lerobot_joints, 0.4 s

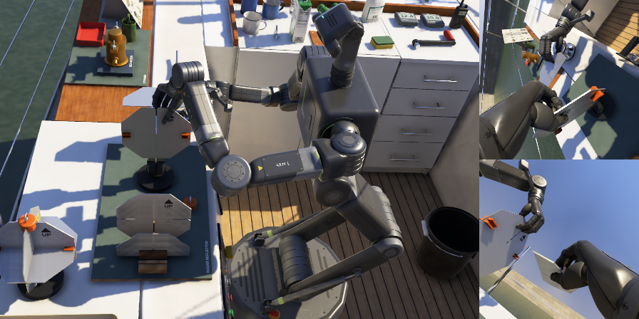R joints 0 31 -3 114 -22 18 54, 495 -203 209, 87 46 -19, 12 17 98, 0, tips 17 35 125, 21 46 116, 5 46 113, -11 44 113, -22 45 101. L joints 87 15 -60 88 75 -88 -32, 519 -14 274, 38 20 -90, 1 97 22, 0, tips 17 -32 125, 20 -44 114, 5 -43 111, -11 -44 113, -22 -44 101. Torso joints 272. Base. Camera 531 1277 1359, -14 -71 -69, -99 9 11
{"right_j1.pos": 0.2, "right_j2.pos": 31.0, "right_j3.pos": -3.2, "right_j4.pos": 114.4, "right_j5.pos": -21.9, "right_j6.pos": 17.6, "right_j7.pos": 53.8, "right_grip.pos": 0, "right_thumb_x.pos": 16.6, "right_thumb_y.pos": 35.0, "right_thumb_z.pos": 125.4, "right_index_x.pos": 20.9, "right_index_y.pos": 46.0, "right_index_z.pos": 116.0, "right_middle_x.pos": 5.0, "right_middle_y.pos": 45.7, "right_middle_z.pos": 113.3, "right_ring_x.pos": -10.7, "right_ring_y.pos": 44.1, "right_ring_z.pos": 113.1, "right_little_x.pos": -21.8, "right_little_y.pos": 45.3, "right_little_z.pos": 101.2, "left_j1.pos": 87.4, "left_j2.pos": 15.1, "left_j3.pos": -59.7, "left_j4.pos": 88.2, "left_j5.pos": 75.0, "left_j6.pos": -88.0, "left_j7.pos": -32.2, "left_grip.pos": 0, "left_thumb_x.pos": 16.8, "left_thumb_y.pos": -32.5, "left_thumb_z.pos": 125.4, "left_index_x.pos": 20.5, "left_index_y.pos": -43.7, "left_index_z.pos": 114.1, "left_middle_x.pos": 5.0, "left_middle_y.pos": -43.0, "left_middle_z.pos": 110.5, "left_ring_x.pos": -11.2, "left_ring_y.pos": -43.8, "left_ring_z.pos": 112.8, "left_little_x.pos": -22.1, "left_little_y.pos": -44.5, "left_little_z.pos": 101.4, "t1.pos": 272.4, "forward.pos": 0.0, "left.pos": 0.0, "turn_left.pos": 0.0}

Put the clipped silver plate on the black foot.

{"right_j1.pos": 0.2, "right_j2.pos": 30.9, "right_j3.pos": -3.1, "right_j4.pos": 114.3, "right_j5.pos": -21.9, "right_j6.pos": 17.8, "right_j7.pos": 53.8, "right_grip.pos": 0, "right_thumb_x.pos": 20.1, "right_thumb_y.pos": 72.6, "right_thumb_z.pos": 106.7, "right_index_x.pos": 19.0, "right_index_y.pos": 32.7, "right_index_z.pos": 106.2, "right_middle_x.pos": 4.8, "right_middle_y.pos": 33.2, "right_middle_z.pos": 102.3, "right_ring_x.pos": -11.1, "right_ring_y.pos": 44.1, "right_ring_z.pos": 113.8, "right_little_x.pos": -21.7, "right_little_y.pos": 45.2, "right_little_z.pos": 101.2, "left_j1.pos": 86.5, "left_j2.pos": 15.2, "left_j3.pos": -60.7, "left_j4.pos": 89.1, "left_j5.pos": 73.7, "left_j6.pos": -87.3, "left_j7.pos": -32.7, "left_grip.pos": 0, "left_thumb_x.pos": 17.2, "left_thumb_y.pos": -62.1, "left_thumb_z.pos": 114.1, "left_index_x.pos": 19.4, "left_index_y.pos": -33.0, "left_index_z.pos": 105.8, "left_middle_x.pos": 5.1, "left_middle_y.pos": -31.0, "left_middle_z.pos": 100.1, "left_ring_x.pos": -11.2, "left_ring_y.pos": -43.8, "left_ring_z.pos": 112.8, "left_little_x.pos": -22.6, "left_little_y.pos": -45.2, "left_little_z.pos": 101.2, "t1.pos": 272.5, "forward.pos": 0.0, "left.pos": -0.1, "turn_left.pos": 0.0}
